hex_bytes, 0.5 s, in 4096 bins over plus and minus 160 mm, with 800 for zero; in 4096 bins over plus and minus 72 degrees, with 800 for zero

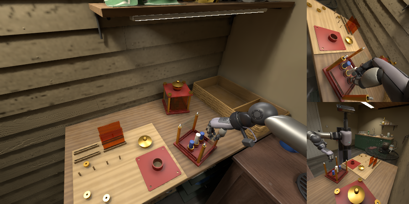R 241 456 354, 0 100 0, -78 0 62, 1, tips 12 32 105, 17 46 106, 4 45 105, -11 41 103. Base. Camera 594, 0 61 79, 100 0 0

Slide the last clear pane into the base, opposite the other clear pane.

8097FB78E7FE8157FFFFF800800800800800800800800800800800800800800800
